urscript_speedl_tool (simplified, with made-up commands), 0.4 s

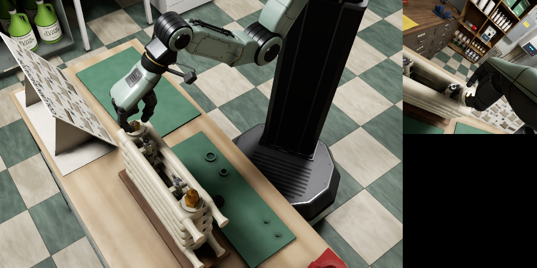R -163 847 685, -2 100 -1, -86 -2 -51, 14, tips 10 32 147, 23 76 149, 8 54 77, -14 51 68. Base. Camera 1126, 0 79 61, 100 0 0

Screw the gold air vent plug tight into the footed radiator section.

speedl(in_tool([0.086, -0.011, 0.039, 0.05, 0.00, 0.19]), a=5)
rq_move(221)
set_thumb([0.014, 0.005, 0.002])
set_index([-0.002, 0.003, -0.001])
set_middle([-0.002, -0.003, 0.014])
set_ring([0.001, -0.003, 0.017])
set_base([0.000, 0.000, 0.000])
